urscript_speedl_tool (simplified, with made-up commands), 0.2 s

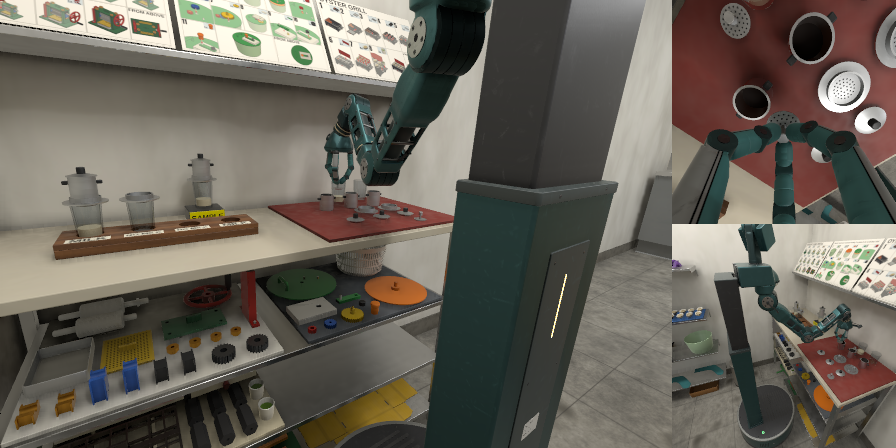R 12 144 1103, 1 100 -1, 73 -1 -69, 7, tips 0 -12 152, 10 6 152, -11 6 152. Base. Camera 266, 1 26 96, 100 -3 0

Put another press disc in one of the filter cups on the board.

speedl(in_tool([-0.020, -0.148, -0.024, 0.00, 0.00, -0.28]), a=5)
rq_move(255)
set_thumb([0.000, 0.000, 0.000])
set_index([0.000, 0.000, 0.000])
set_middle([0.000, 0.000, 0.000])
set_base([0.000, 0.000, 0.00])
